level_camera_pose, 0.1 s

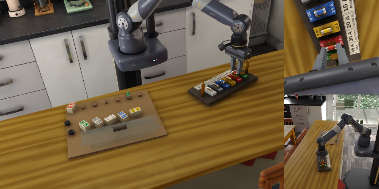R 370 746 1181, 0 100 0, -55 0 83, 26. Base. Camera 823, -5 58 81, 100 9 0
R593686545500600500445500583026 B500500500

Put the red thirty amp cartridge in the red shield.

R593688545500600500445500583000
